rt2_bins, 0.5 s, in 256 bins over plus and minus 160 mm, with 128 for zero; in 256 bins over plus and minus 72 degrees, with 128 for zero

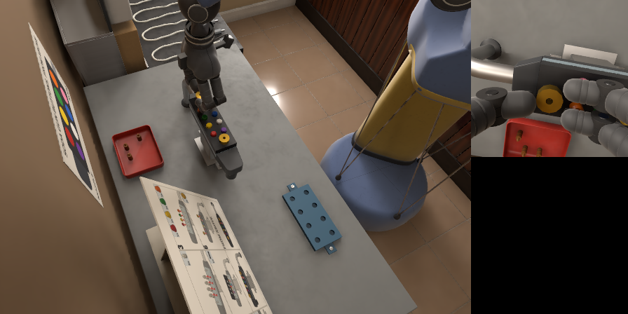R 511 -757 157, -1 -4 -100, 62 79 -4, 23, tips 0 -23 159, 15 21 160, -15 22 161. Base. Camera 992 -527 769, -49 -12 -86, -34 94 6

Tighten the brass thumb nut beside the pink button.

0 128 128 128 130 131 224 217 128 128 128 128 128 128 128 128 128 128 128 128
